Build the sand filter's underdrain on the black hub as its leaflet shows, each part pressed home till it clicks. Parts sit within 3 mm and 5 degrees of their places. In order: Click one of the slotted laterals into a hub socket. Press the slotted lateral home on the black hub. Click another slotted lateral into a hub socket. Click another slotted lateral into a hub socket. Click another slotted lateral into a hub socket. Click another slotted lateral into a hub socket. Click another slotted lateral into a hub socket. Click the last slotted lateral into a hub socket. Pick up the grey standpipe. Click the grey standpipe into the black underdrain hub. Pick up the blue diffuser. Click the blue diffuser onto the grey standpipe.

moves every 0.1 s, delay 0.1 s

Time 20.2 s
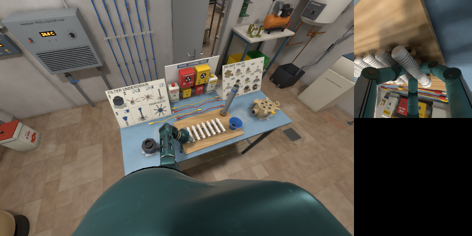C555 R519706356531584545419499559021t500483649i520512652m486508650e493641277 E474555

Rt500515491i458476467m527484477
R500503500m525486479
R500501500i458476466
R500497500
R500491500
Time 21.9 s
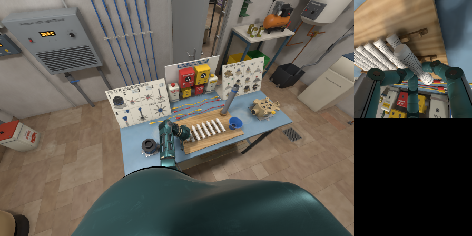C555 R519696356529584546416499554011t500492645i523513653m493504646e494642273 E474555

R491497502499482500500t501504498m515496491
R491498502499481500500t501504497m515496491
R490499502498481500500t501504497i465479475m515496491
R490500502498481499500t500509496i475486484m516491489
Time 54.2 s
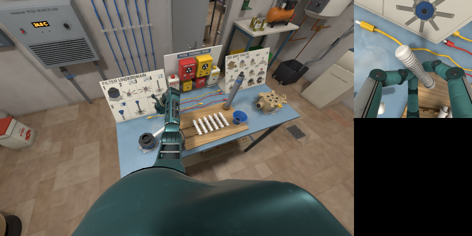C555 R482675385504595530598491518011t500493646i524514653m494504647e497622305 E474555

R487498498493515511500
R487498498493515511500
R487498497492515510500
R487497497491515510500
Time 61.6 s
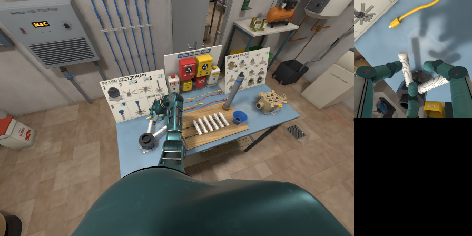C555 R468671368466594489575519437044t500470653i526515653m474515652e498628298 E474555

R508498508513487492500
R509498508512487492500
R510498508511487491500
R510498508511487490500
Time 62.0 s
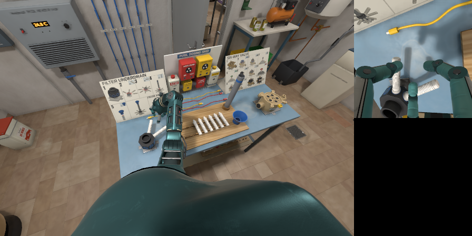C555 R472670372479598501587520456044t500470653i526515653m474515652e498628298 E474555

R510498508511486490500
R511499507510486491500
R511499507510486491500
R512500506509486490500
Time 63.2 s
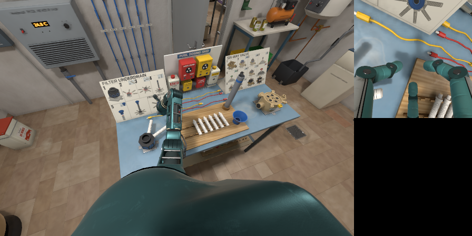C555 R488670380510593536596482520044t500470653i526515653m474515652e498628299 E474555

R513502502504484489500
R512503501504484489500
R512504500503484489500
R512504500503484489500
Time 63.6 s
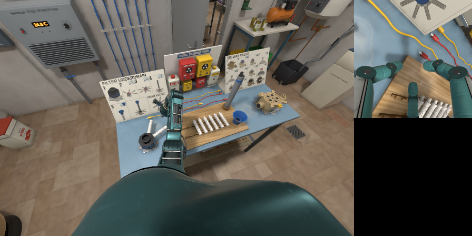C555 R494671381515588546583464543044t500470653i526515653m474515652e498628298 E474555

R512503500503485489500
R513503499503485488500
R513503499502485488500
R512504499502484488500
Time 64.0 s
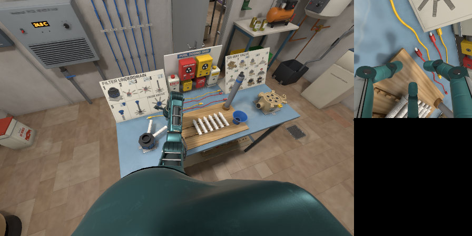C555 R499673381517583552567451556044t500470653i526515653m474515652e498629297 E474555

R512503499502485488500
R512502499502485487500
R512501499502485487500
R512502498502486487500
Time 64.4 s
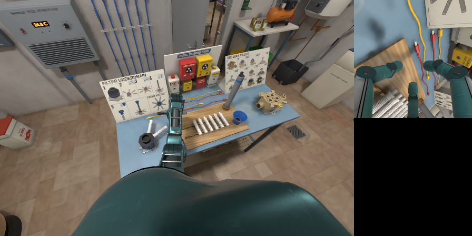C555 R505674381519578560540438568044t500470653i526515653m474515652e498631294 E474555

R512501497501486486500
R512500497501486486500
R511500497500486486500
R511500497499487486500
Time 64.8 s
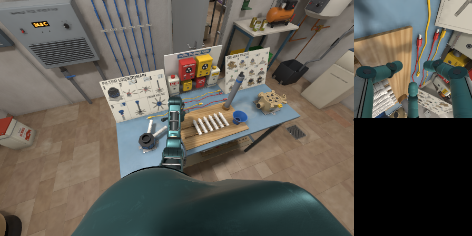C555 R509674380521574564516433572044t500470653i526515653m474515652e498633292 E474555

R511499497499487485500
R511499495498486485500
R511499494497487486500
R512498494496487486500
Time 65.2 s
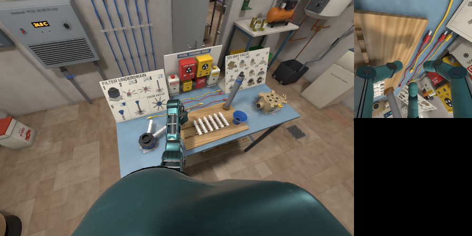C555 R515673378523571567483435574044t500470653i526515653m474515652e497635288 E474555

R511498493496487486500
R511498492494488486500
R511499491493488486500
R511499491492489486500
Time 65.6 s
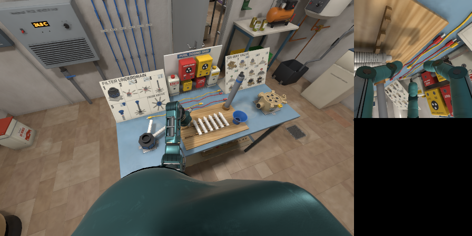C555 R519673375524571566460445574044t500470653i526515653m474515652e497637286 E474555

R510499489490489487500
R510499488489490488500
R511500487488490488500
R511501486487491489500
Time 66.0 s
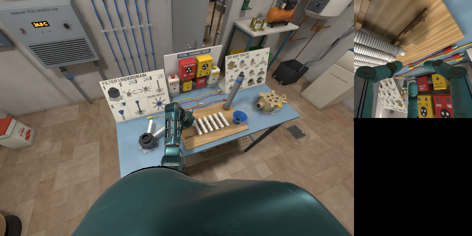C555 R523672370527576559440465572044t500470653i526515653m474515652e497637285 E474555

R511500485486492489500
R511500484485492490500
R510501483484493491500
R510503484485494492500
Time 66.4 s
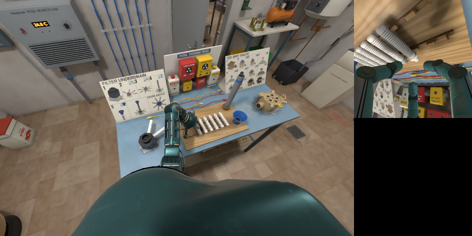C555 R528673364532582547427490568044t500470653i526515653m474515652e497638284 E474555

R510503487486496493500
R510506491489497495500
R508508496493498497500
R506508499496499498500
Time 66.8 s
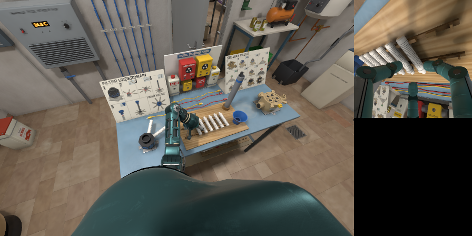C555 R533676358537587532423509563044t500470653i526515653m474515652e497637285 E474555

R503505501
hold
hold
hold
R503508502501500501500
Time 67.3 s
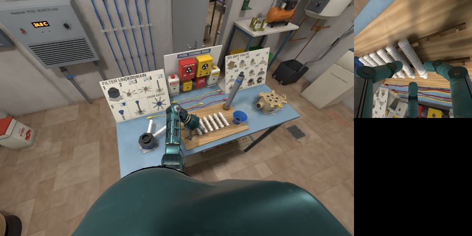C555 R534677358538587531423511563044t500470653i526515653m474515652e497637286 E474555

R507515505
R508518506501501501500
R507516506
R505513505
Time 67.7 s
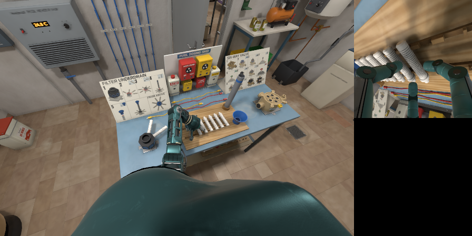C555 R536682360537587532423509563044t500470653i526515653m474515652e498636287 E474555

R504509504t500503500i497499500m502499500
R503505502t500505500i496497500m504497500
R502503501t500505500i495497500
R501502501t500505500i495497500m504497500
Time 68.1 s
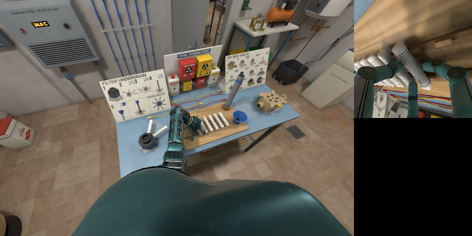C555 R538686362537587532424509564039t500472653i524514653m475514652e499635288 E474555

Rt500505500i495497500m504497500
R500501501t500500499i495497500m504497500
R501501501t500499500i500500499m504497500
Rm505497500
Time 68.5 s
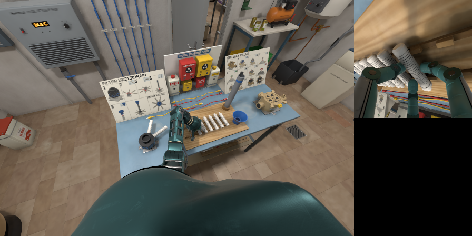C555 R538687362537587532423509564030t500476653i520511653m480511653e499635289 E474555

R502501501t500514495i483490492m514492493
R502501501t500526487i469482480m528484480
R502501501t500524487i468482479m528484479
R502501500t500518490i466481477m524486482
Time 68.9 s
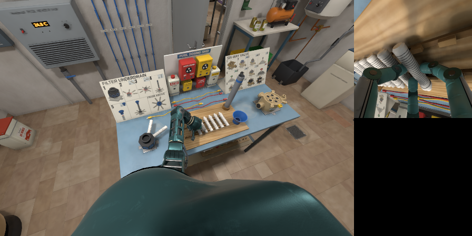C555 R539687362537587532424509564021t500482651i520512652m486508651e499635289 E474555

R501501500t500516491m522487483
Rt500514491i461477472m525486480
R501501500t500517489i458476467m528484476
R501499500t500518488i456475465m529484474
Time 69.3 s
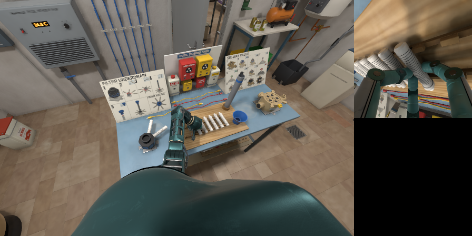C555 R539687363537587532424509564013t500491646i523513653m491505648e500634290 E474555

R500495500
R500490500
R500485500m526485476
R500483499
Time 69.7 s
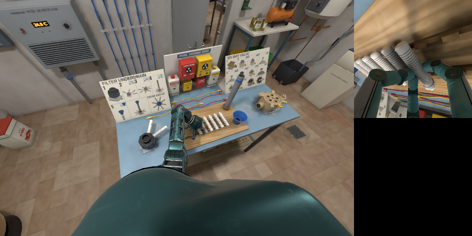C555 R539683363537587532423509564011t500494645i524514653m493504647e500634289 E474555

R500483500
R500489500
hold
hold
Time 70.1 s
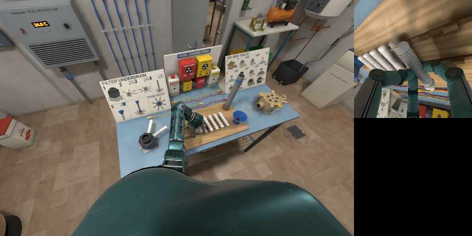C555 R539678363537587532423509564011t500494645i524514653m493504647e500634290 E474555

hold
R497492504503501502500
R494485510506503504500
R490484516510506507500
R486488520512508509500
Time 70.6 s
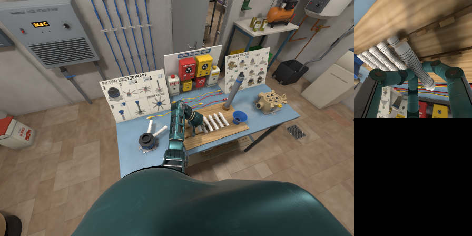C555 R538675365535587535425504566011t500494645i524514653m493504647e500634290 E474555

R484491522513509510500
R483493521513509511500
R483494519513510511500
R482496518512510512500
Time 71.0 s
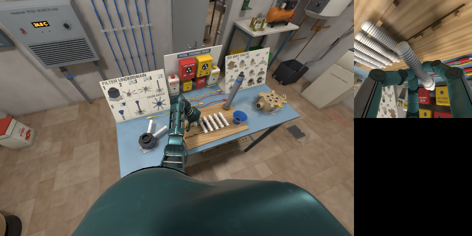C555 R532671373529584547434482573011t500494645i524514653m493504647e500631294 E474555

R481497518511510512500
R480497517511511512500
R479498514510511512500
R478498513509512512500
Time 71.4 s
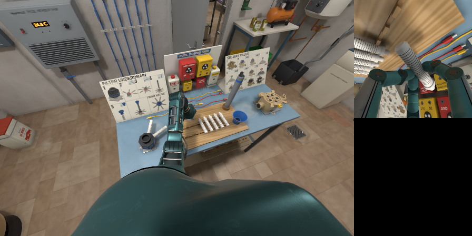C555 R524670381523579557451459577011t500494645i524514653m493504647e499629297 E474555

R477499511508512513500
R476500510507513513500
R475501508506513513500
R474500507505513512500
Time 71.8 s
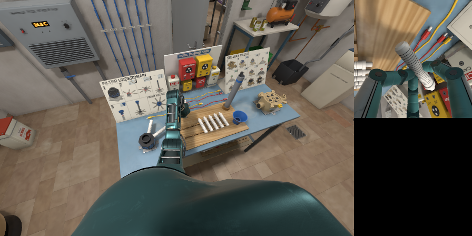C555 R514669386520576562474443578011t500494645i524514653m493504647e497627299 E474555

R474500505504514512500
R473501504504514512500
R473501502503515512500
R472500501502515512500
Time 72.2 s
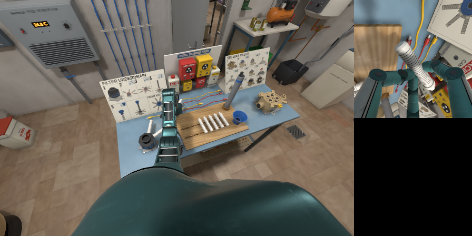C555 R503669389520575563501436577011t500494645i523514653m493504647e494626301 E474555

R472499500501515511500
R472499499501515511500
R471499497501516511500
R470498496500516510500
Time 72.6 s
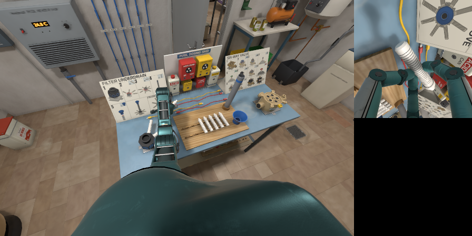C555 R491669389522577560528436572011t500494645i523514653m493504647e490624302 E474555

R469496495500517510500
R469494495500517510500
R468493493499517509500
R468493492499517508500
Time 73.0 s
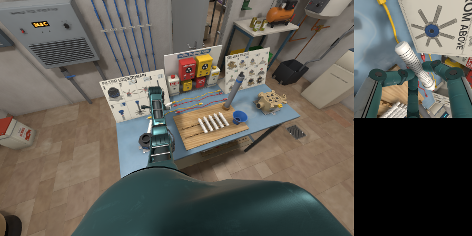C555 R478668387525580554554442561011t500494645i523514653m493504647e486623302 E474555

R468494491498517508500
R468494490498517509500
R467494489498517509500
R468494488498517508500
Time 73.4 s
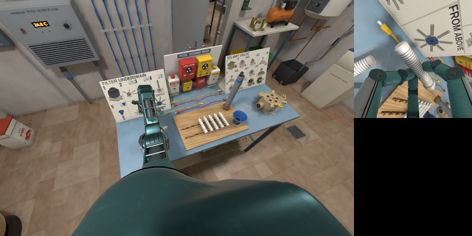C555 R465666383527585546574451546011t500494645i523514653m493504647e480622303 E474555

R468495487497517507500
R469497486496517507500
R470500486496518507500
R471502485496518507500
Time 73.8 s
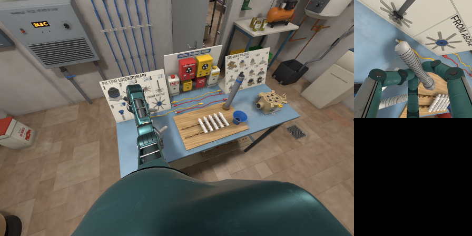C555 R451664377528589535588461528011t500494645i524514653m493504647e474620302 E474555

R473504485496517506500
R475507486495517506500
R477511486495518505500
R478513486495518505500
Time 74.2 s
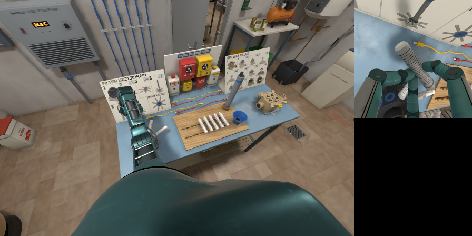C555 R440666371528594522595471506011t500494645i524514653m493504647e469619301 E474555

R482517486495518504500
R485519486495518503500
R489521485496517503500
R492522484497515502500
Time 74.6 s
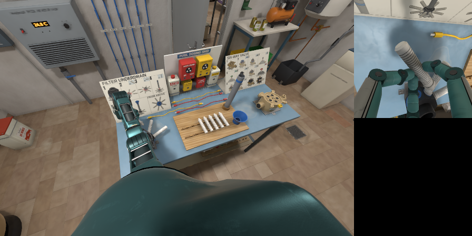C555 R431674364526596505595476479011t500494645i524514653m493504647e465619299 E474555

R499519484497512501500
R504513486498508501500
R506506490499504501500
R505502494
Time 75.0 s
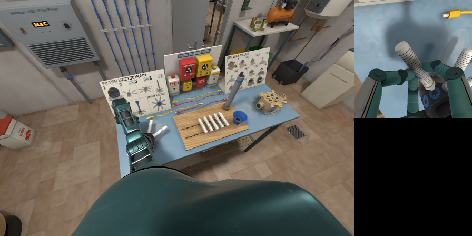C555 R430680358524597498591476466011t500494645i524514653m493504647e466622296 E474555

R503500497
R502500498
R501499499
R501500499
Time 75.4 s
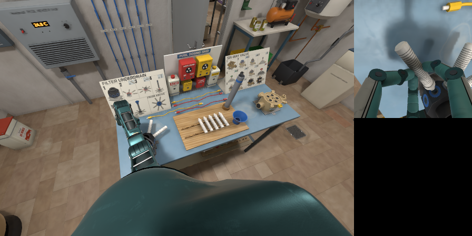C555 R432681356524597498591477465011t500494645i524514653m493504647e467625294 E474555

hold
hold
hold
R503499497500501500500
R506498494
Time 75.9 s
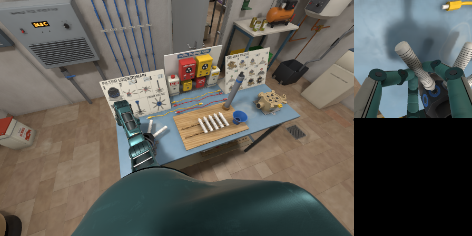C555 R432681356524597498591477466011t500494645i524514653m493504647e467625294 E474555

R507499493
R506500493
R506500493
R507500492
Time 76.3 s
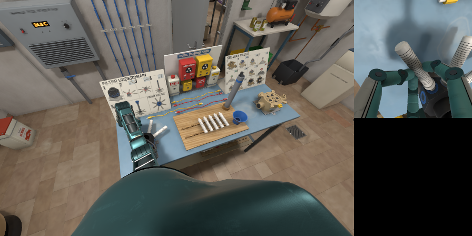C555 R434680353524597498591477465011t500494645i524514653m493504647e469628291 E474555

R507500492
R507500492
R507500492
R508500491
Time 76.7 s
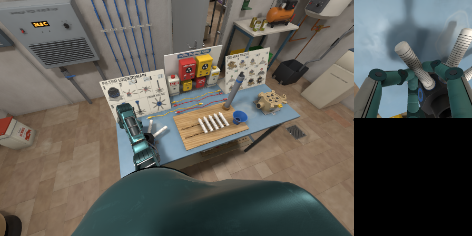C555 R437680350523597498591478465011t500494645i524514653m493504647e472631288 E474555

R509501490
R510501489
R510500489498501498500
R509500490t500513490
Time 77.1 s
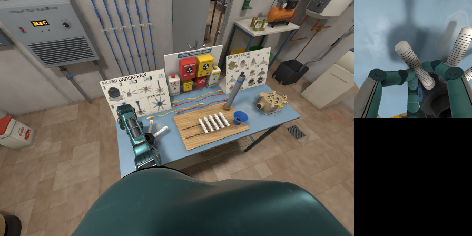C555 R438680349523597499591479465010t500495645i524514653m494504647e474632285 E474555

R506500493
R503500497
R500500501
R498500504
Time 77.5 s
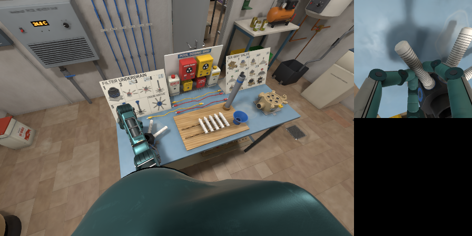C555 R437680350524597498591477465010t500495644i524514653m493504647e472630288 E474555

R497499504
hold
hold
R499499502t500513491i455474465m525486476
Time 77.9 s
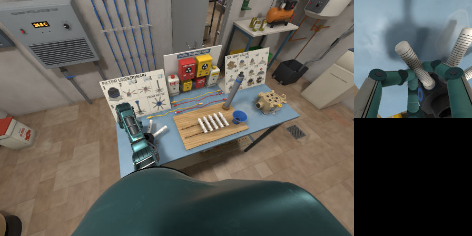C555 R436681351525597497591475465010t500495644i524514653m493504647e470630290 E474555

R501499500t500505496i464479476m516491486
R501499501t500488504i484491492m497502499
R502499502t500477508i500500499m482510505
Rt500476508i503502499m480512505
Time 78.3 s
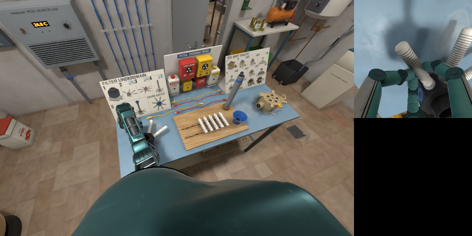C555 R437681351525597497590476465015t500489646i523514653m491505647e471630289 E474555

Rt500480505m481511505
Rt500492502m492504502
Rt500499500m499501500
R499498500t500503500
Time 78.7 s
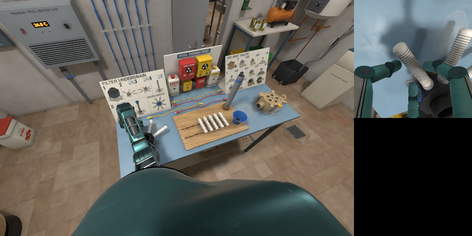C555 R437680351525597497590476465047t500467653i527515653m472516653e471630289 E474555

R498488500t500503499
R498478503501499500500i499500500
R504472510502493499500
R513472517503487498500
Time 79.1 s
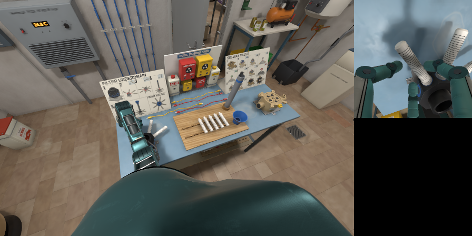C555 R437676351525597498591476465044t500470652i527515653m473515652e470629290 E474555

R520477522504483497500
R525484523505482496500
R527487523505481496500
R528490522505481495500
